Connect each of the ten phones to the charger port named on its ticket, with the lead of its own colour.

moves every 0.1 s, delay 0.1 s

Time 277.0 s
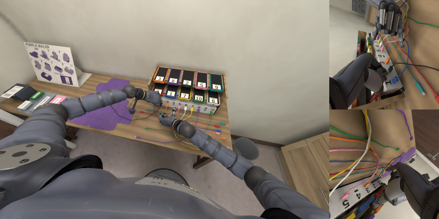C555 R507644344492521598417553482068t515490624i515602625m506543574r490541566l479539559e591618254 L490643367514584553402503520000t521456581i517452625m506456574r490460566l478461560e399585301 E514555

R514496498497513503500i500488486 L483495495510505504500
R517496497496517503500i501488485e483515477 L479495494512507505500
R518495497496518504500t500500497i501490489e479515477 L476494494514508506500
R519496498496519504500t501505493i502490496 L475494493515508506500
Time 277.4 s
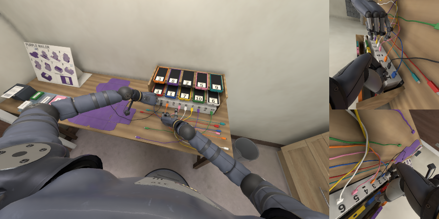C555 R512643344505524597414550492043t515504625i515582615m506543574r490541566l479539559e587623247 L484642366513578561403496526000t521456581i517452625m506456575r490460566l478461560e394581298 E514555

R520496498496519504500t501511485i501491499 L475494494515509505500
R520497498496519505500t501511484i501495500 L476495494515509504500
R520497498497519505500t500509489i500498500 L476495494515509504500
R519497498497519505500t500509495e489504494 L477495493514510504500
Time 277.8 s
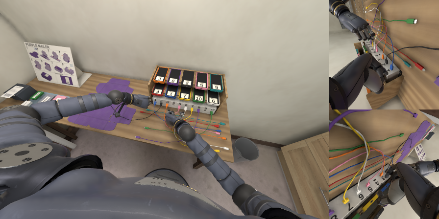C555 R522641343532532589411544516026t516515611i517569608m506543574r490541566l479539559e579627239 L473639363517562577409480536000t521456581i517452625m506456574r490460566l478461560e386575291 E514555

R519497497497519505500t500506499i500499500e499500503 L476495494514511504500
R519497498498518506500t500500499i501496499m500500499r500500499e501499505 L477495494514511503500
R519499498498518506500t500497500i500499500m500501500r500499500e500499504 L477495495514511503500
R519499498498518506500t501500500m500501500e499499504 L478495495514511503500
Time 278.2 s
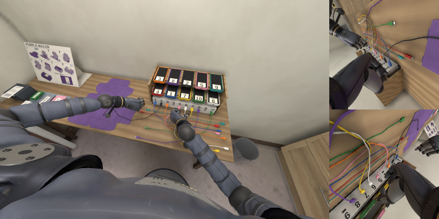C555 R531640341551539576415538538018t516522606i517567608m506543574r490541566l479539559e576627239 L463636361526547585416467544000t521456581i517452625m506456575r490460566l478461560e379568284 E514555

R520499498499518506500t500504499i500498499m500500499r500500499l500500499e501498506 L477495495514512502500
R520499498499518506500t501505500i500501500m500499500r500501500l500499500e501499506 L478495494514512502500
R520500498499519506500t500501500i500499500e497500504 L481495495513511502500
R520500498499519506500t501502500i500502500m500500501r500500501l500500501e499499506 L484496496511509501500
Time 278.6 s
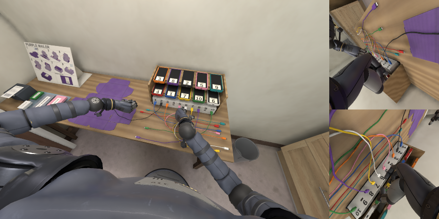C555 R540640340566546560425531558015t517524606i517566607m506543573r490540565l478539559e577627241 L454633358539531587426455549000t521456581i517452625m506456575r490460566l478461560e375567275 E514555

R521500498500518506500t500501500i500501500e502498507 L487497497508507500500
R521500498500518506500e506496508 L491498498506505501500
R521500498501519507500e504497507
R521499498501519507500e501498506
